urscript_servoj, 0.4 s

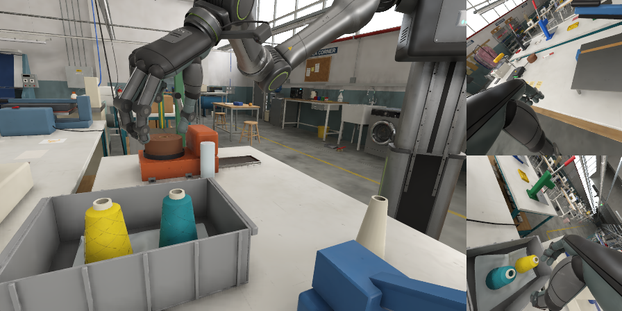R joints 26 45 84 22 -79 12, 692 -626 233, -7 -25 -97, 97 -26 0, 67, tips 18 14 148, 28 98 149, 7 98 149, -12 48 79, -26 47 71. L joints 33 13 98 10 -92 11, 729 265 231, 0 0 -100, -100 0 0, 114, tips 18 13 147, 25 -124 148, 5 -124 149, -15 -125 145, -33 -123 122. Torso joints 933. Camera 1019 -375 303, -90 -34 -28, -37 93 3
servoj([0.4554, 0.7935, 1.4745, 0.3835, -1.3748, 0.2054]) # right
rq_move(106) # right
set_thumb([0.018, 0.014, 0.148]) # right
set_index([0.028, 0.098, 0.149]) # right
set_middle([0.007, 0.098, 0.149]) # right
set_ring([-0.012, 0.048, 0.079]) # right
set_little([-0.026, 0.047, 0.071]) # right
servoj([0.5748, 0.2318, 1.7020, 0.1694, -1.6076, 0.1840]) # left
rq_move(0) # left
set_thumb([0.018, 0.013, 0.147]) # left
set_index([0.025, -0.124, 0.148]) # left
set_middle([0.005, -0.124, 0.149]) # left
set_ring([-0.015, -0.125, 0.145]) # left
set_little([-0.033, -0.123, 0.122]) # left
set_torso([0.933])

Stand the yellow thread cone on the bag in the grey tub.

halt
